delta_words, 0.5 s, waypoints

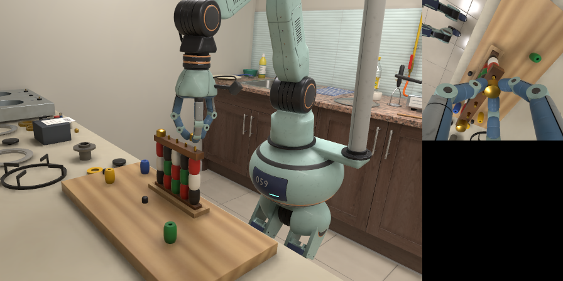R -29 225 722, 0 100 0, -75 0 -66, 18, tips 0 -17 146, 14 10 146, -14 10 146. Base. Camera 450, 1 31 95, 100 -4 0

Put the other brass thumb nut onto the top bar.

R right 3 down 5 near 3 tipaway 0 close 15t500511495i489493493m510492494
